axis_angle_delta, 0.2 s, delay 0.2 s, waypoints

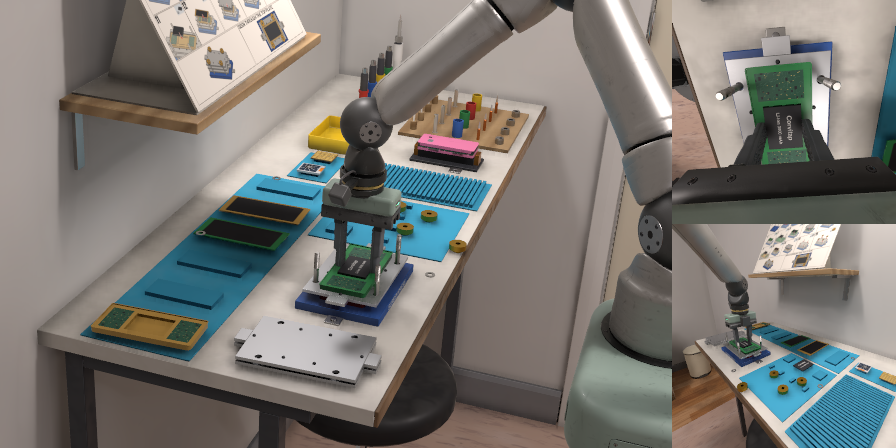R 500 -80 48, 0 1 -100, 100 0 0, 44. Camera 67 1387 839, 28 -86 -43, -94 -33 5

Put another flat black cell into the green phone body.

position: 0.0 0.0 0.2; rotation: 0.83 -0.55 0.00 1.6; gripper: 3.8
